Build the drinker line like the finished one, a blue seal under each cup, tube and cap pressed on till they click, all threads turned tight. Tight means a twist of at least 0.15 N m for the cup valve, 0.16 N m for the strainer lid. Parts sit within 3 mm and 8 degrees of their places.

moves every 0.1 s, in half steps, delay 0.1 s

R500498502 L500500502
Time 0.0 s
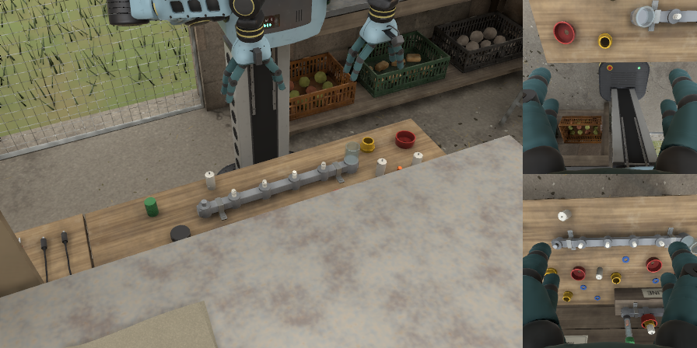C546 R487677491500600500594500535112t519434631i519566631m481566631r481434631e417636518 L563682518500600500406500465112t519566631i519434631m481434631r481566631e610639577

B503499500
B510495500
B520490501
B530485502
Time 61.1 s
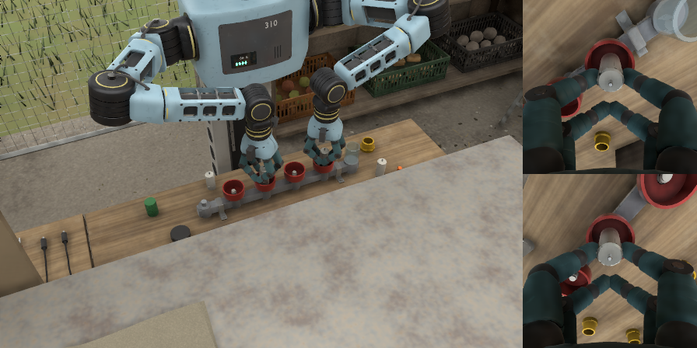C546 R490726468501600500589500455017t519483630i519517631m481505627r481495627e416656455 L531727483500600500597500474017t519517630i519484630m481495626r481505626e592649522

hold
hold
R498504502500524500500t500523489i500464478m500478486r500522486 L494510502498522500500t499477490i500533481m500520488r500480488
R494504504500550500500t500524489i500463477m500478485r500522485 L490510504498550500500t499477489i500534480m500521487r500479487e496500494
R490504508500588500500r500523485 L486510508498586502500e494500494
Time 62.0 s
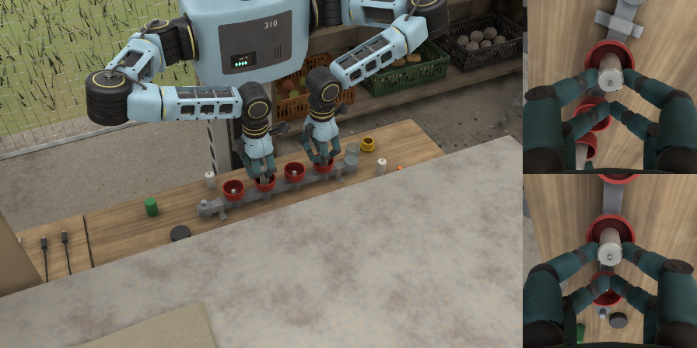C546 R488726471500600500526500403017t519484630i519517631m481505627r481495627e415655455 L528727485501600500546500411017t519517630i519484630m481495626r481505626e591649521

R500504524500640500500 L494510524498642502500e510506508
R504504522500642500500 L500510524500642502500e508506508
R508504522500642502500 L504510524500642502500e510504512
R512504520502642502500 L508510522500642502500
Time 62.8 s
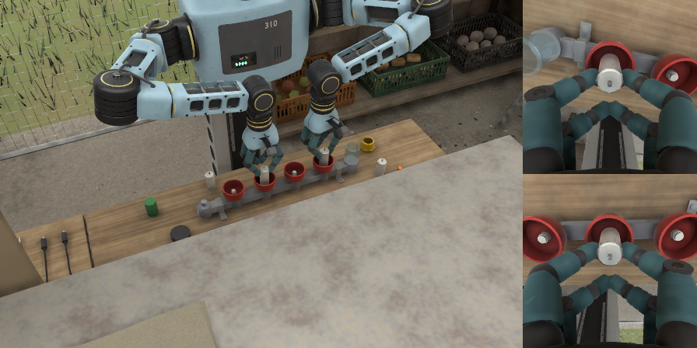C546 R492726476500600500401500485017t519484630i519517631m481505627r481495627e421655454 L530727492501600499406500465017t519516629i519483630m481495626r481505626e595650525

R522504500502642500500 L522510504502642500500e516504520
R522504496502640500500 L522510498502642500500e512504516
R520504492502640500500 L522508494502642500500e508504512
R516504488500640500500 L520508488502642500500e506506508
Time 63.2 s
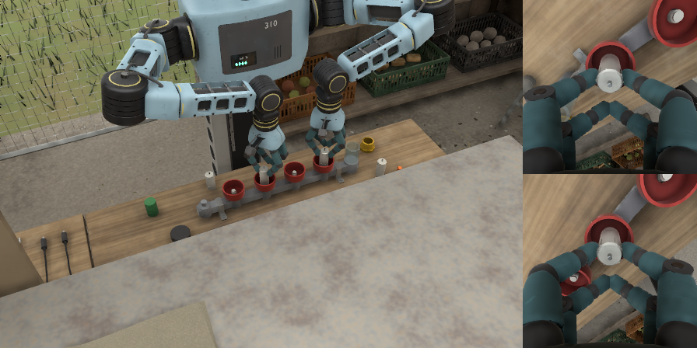C546 R495726475500600500423500563017t519484630i519517631m481505627r481495627e424655454 L534727492500600499411501546017t518516629i519483630m481495626r481505626e597651529

R514504484500642500500 L516508484502642500500e500506500
R510504482500642498500 L512508482502642498500
R506504480500642498500 L508508478502642498500
R500504480500642498500e492498500 L504508478500642498500
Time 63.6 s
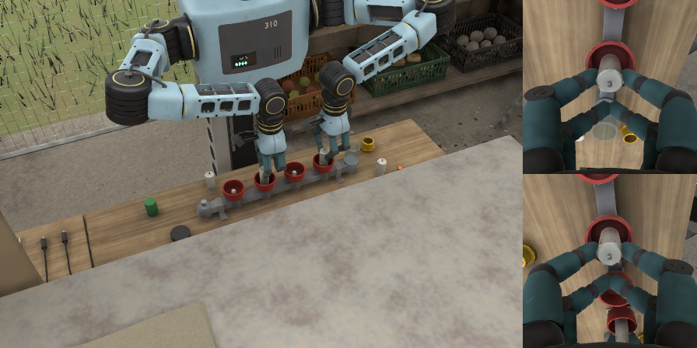C546 R497727472500600499495501600017t519483630i519516631m481505627r481495627e425655454 L536727489500600500476500597017t518517630i519483630m481495626r481505626e598651529

R496504480500640498500e494492502 L500508478500640498500
R494504484500624498500e492494502 L496508480500624498500
R494504488500600498500 L494508484500600498500
R496504492500564498500 L496508490500564498500
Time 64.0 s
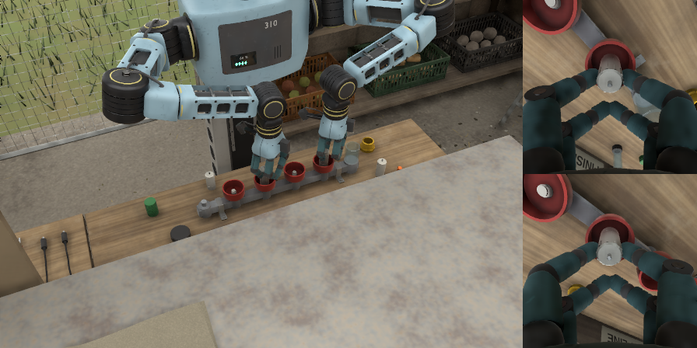C546 R496727469500600500564500577017t519483630i519516631m481505627r481495627e423654454 L536727485499600500548500588017t518517630i519483630m481495626r481505626e597652527

hold
R500504500500512500500
hold
hold
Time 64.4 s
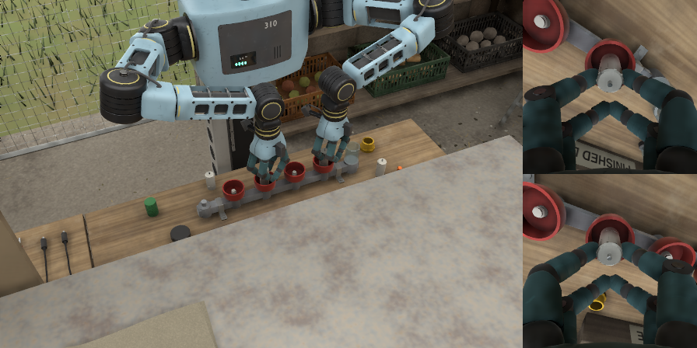C546 R495727469500600500575500567017t519483630i519516631m481505627r481495627e423654454 L536727485500600500560500580017t518517630i519483630m481495626r481505626e596652527

R500500500 L500500500500500500500
hold
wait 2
R500500502 L500500502500500500500
hold
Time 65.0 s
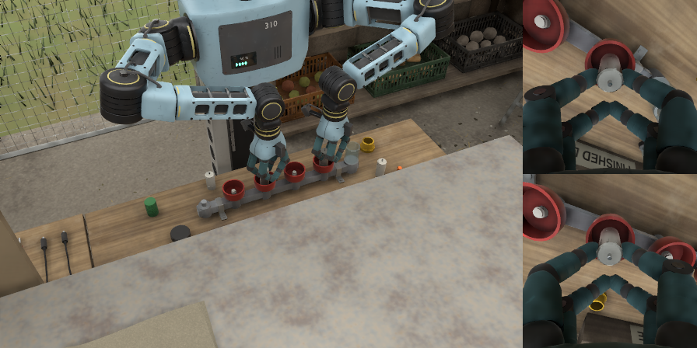C546 R495726469500600500575500567017t519484630i519517631m481505627r481495627e423654454 L536727485499600500560500580017t519517630i519483630m481495626r481505626e596652527

Rm500479485r500522485 Lm500520487r500480487
Rt499524489r500521485 Lm500519487r500481487
R500498502 L500498502
Rm500480485r500520485
Rm500481485r500519485 Lm500518487r500482487
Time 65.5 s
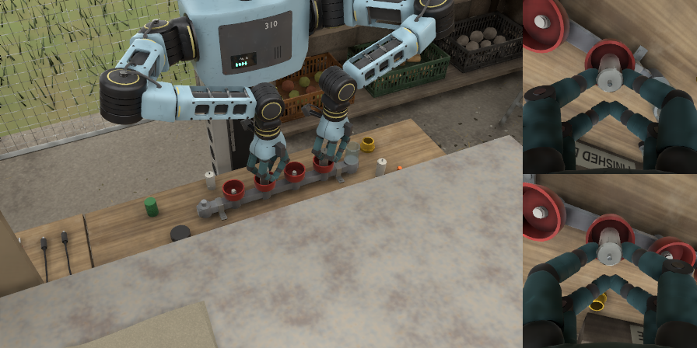C546 R495726469500600500575500567017t518483630i519516631m481505627r481495627e423654454 L536727485499600501560500580017t519517630i519483630m481495626r481505626e597652527

Lm500517487r500483487
Rm500482486r500518486
R500500502t500514495i500477490m500492494r500508494 L500502502t500487495i500521491m500507494r500493494
R502502500500498500500t500501499i500498499m500504500r500496500 L500508500t500499499i500502499m500496500r500504500
R504504500500496500500t500498500i500502500m500508501r500492501 L500510500498496498500t500502500i500498500m500492501r500507501
R504504502500492500500t500496500i500504500m500509502r500491502 L500510500498492498500t500504500i500496500m500491502r500509502
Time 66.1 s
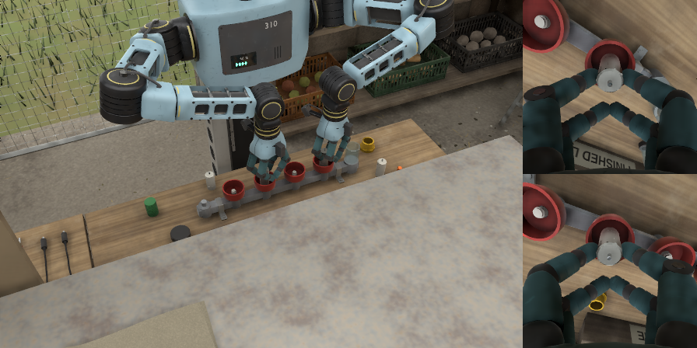C546 R495727469500600500574500567021t518481631i519518631m481508625r481491625e423654454 L536728485499600500559500580021t519518630i519482630m481492625r481508625e596652527

R504504504500480500500t500495500i500505500m500512503r500489503 L502508502500480498500m500494501r500506501
R504502506500462500500t500495500i500505500m500512504r500489504 L502502506500464500500m500498501r500503501
R504500512500436500500t500498500i500503500m500510504r500490504 L502498512500436500500i500499500r500500501
R504498518500400500500 L502498520500400500500m500496502r500505502
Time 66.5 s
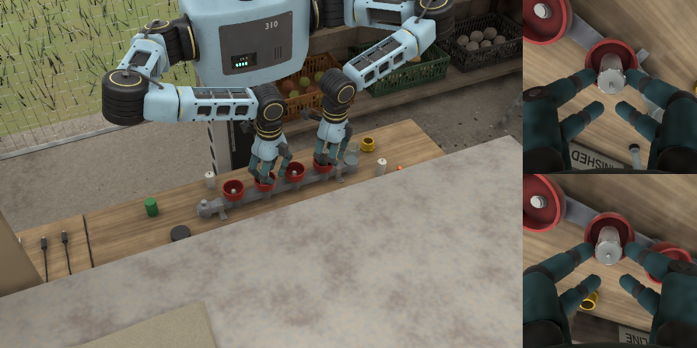C546 R496727469500600500559500581031t518476631i519523631m481521629r481479629e424654454 L536729485500600500542500591026t519521630i519479630m481486626r481514626e597653527

R504500522500374500500m500504502 L502498524500372500500t500501501i500499501m500493504r500507504e506496512
R502500524500358500500m500502501r500498501 L500500524500358500500i500498501m500492504r500508504e504494510
R498500524500354500500 L494500524500354500500t500502501m500493503r500507503e502494506
R492498524500352500500 L488500524500352500500e498498500
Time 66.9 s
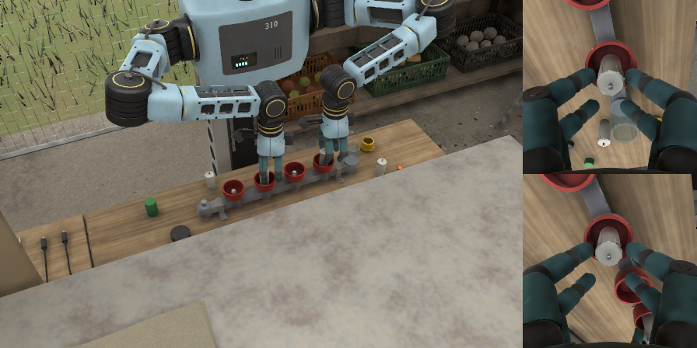C546 R497727473500600500484500599031t518477631i519523631m481525631r481476631e425655454 L536729489500600500465500594029t519523631i519477631m481479630r481521630e598652529

R486498522500352500500 L482500520500352500500e498498496
R482500518500352500500 L480500516500350500500e496498492
R480500514500352500500m500499500r500501500 L476500512500350500500e492498486
R478500510500352500500 L476500506500352500500e488496482
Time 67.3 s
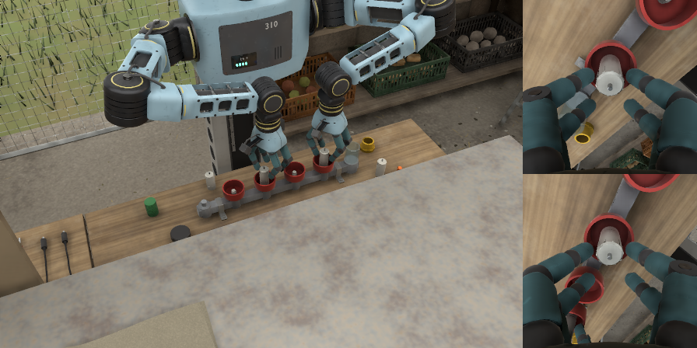C546 R495727476500600500413500550031t518477631i519523631m481525631r481475631e424655454 L533729492500600500405500531030t519523631i519477631m481477631r481524631e597652528

R476500506500352500500 L474498502500352500500
R474500500500352500500e478498504 L476498496500352500500
R476500494500352500500e476494504 L478498490500350500500
R478498490500352500500 L480500486500350500500
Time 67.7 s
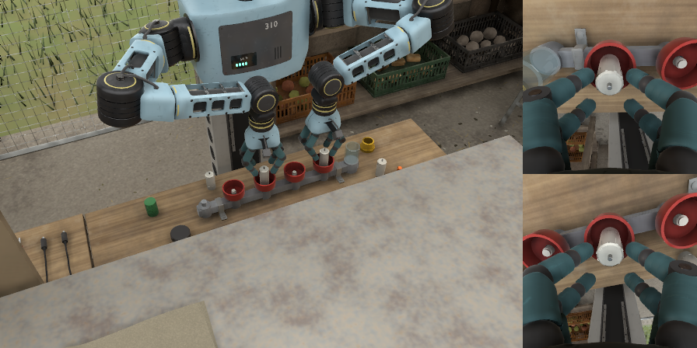C546 R491727476500600500407500464031t518477631i519523631m481524631r481476631e420655454 L529728491500600500416500446030t519523631i519477631m481477631r481524631e594651524

R482498486500352500500 L484500484500352500500
R486500482500352500500 L488500480500352500500
R490500480500352500500 L494500478500352500500e490498486
R496500478500352500500 L498500478500352500500e490498488
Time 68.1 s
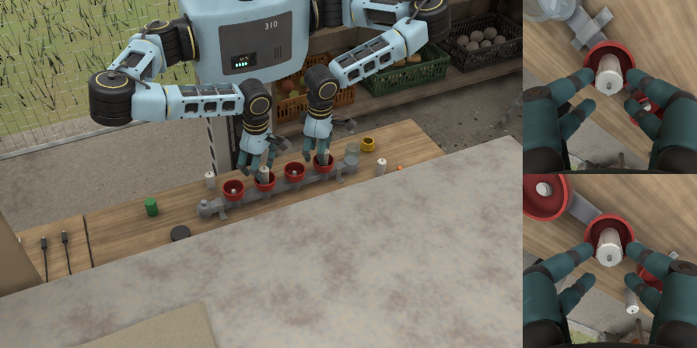C546 R488727473500600500469500405031t518477631i519523631m481524631r481476631e416656455 L527729488500600500489500401030t519523631i519477631m481477631r481524631e592651521

R502498478500352500500 L504500480498352500500e494494494
R506500480500350500500 L510498480498352500500e496494498
R510498482500350500500 L516498482498352500500
R516500486498352500500 L520498486500352500500
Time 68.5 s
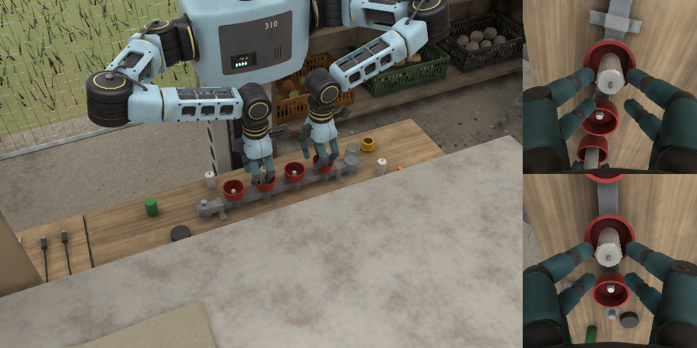C546 R489727469500600500555500416031t518477631i519523631m481524631r481476631e415656455 L528729484500600500570500429030t519523631i519477631m481477631r481524631e591650521

R518498490498360500500e514498496 L520500492500360500500
R516500492500380500500e518496498 L518500496500378500500
R512500496500410500500 L514500500500410500500
R508500500500448500500 L508498500500448500500
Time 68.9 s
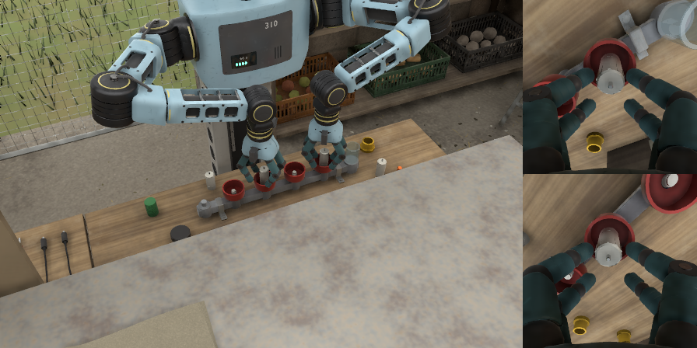C546 R491727467500600500597500475031t518477631i519523631m481524631r481476631e418656454 L532729483500600500600500496030t519523631i519477631m481477631r481524631e593650522

L502498502
R500498502
hold
hold
Rt500509500i500495500m500490500r500510500 Lt500496500i500505500m500509500r500495500
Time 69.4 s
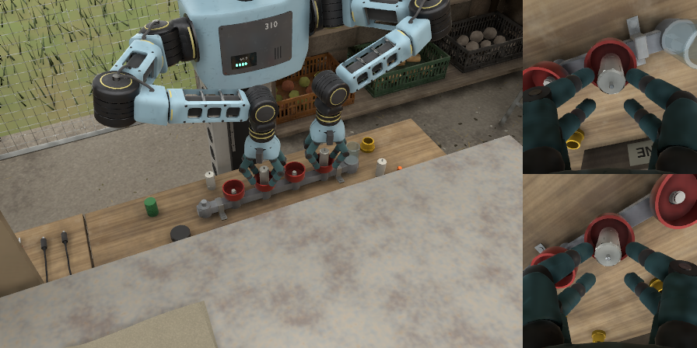C546 R492727467500600500599500485031t518477631i519523631m481524631r481476631e419656454 L532729483500600500600500505030t519523631i519477631m481477631r481524631e593650522

R498500502500502500500 L500500502500502500500
Rt500504500i500495500m500495500r500505500 Lt500495500i500505500m500504500r500495500
R500498502500504500500t500498500i500495500m500496500r500504500 L500498502500504500500t500495500i500505500m500504500r500495500
R500498502500506500500t500501500i500499500m500499500r500501500 L498498500500506500500t500501500i500505500r500495500
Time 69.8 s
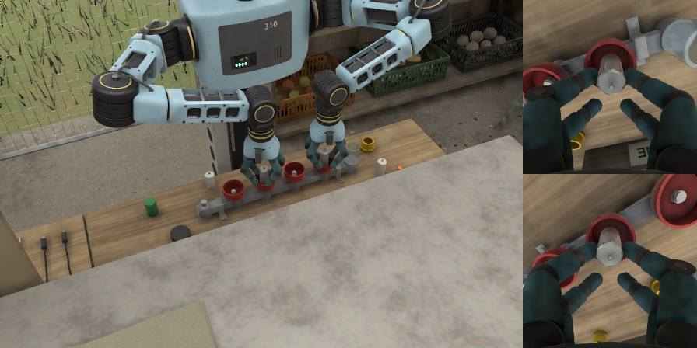C546 R492727467500600500599500484022t518481631i519519631m481516631r481484631e418656454 L532729483500600500600500504021t519519631i519482631m481484631r481518631e593650522

R498500502500512500500t500512496i500486495m500486494r500515494 L498498500500512500500t500496499i500506498m500505498r500495498
R494500502500528498500t500522491i500474487m500474486r500527486 L494500502500528500500t500486495i500520491m500518492r500482492
R492500504500550498500t500527486i500466479m500468479r500532479 L490500504500550500500t500477490i500532482m500529483r500471484
R488498508500586500500t500525488i500466480m500476484r500524484 L486500506500586500500t500478489i500532481m500526484r500474485e494498492
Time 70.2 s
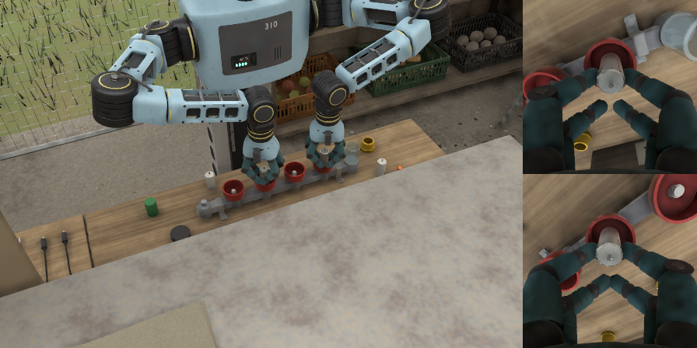C546 R491727467500600500595500469017t518483630i519517631m481505627r481495627e417656455 L531729482500600500599500489018t519518631i519484631m481495627r481506627e592651522

R486498512500618500500t500525488i500466480m500476484r500524484 L480498510500618500500t500482492i500527486m500515492r500485492e490498488
R484498516500640500500 L480498514500638500500t500480491i500530483m500518489r500482489e492500490
R486498520500648500500 L482498520500646500500t500478490i500533481m500521487r500479487e496502494
R492498522500648500500 L486498524500648500500t500477489i500535479m500522485r500478486e502502500
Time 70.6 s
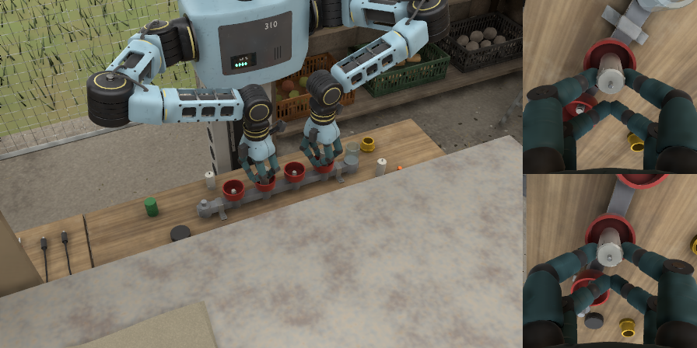C546 R488727470500600500548500412017t518483630i519517630m481505627r481495627e415656455 L528729484500600500565500424017t519517630i519484631m481496627r481506627e591651520

R496498524500648500500 L492498524500650500500e502502502
R502498524500648500500 L498498526500650500500e508504508
R506498524500650500500 L502498526500648500500e512504512
R512498522500650500500 L508498524500648500500e514500516
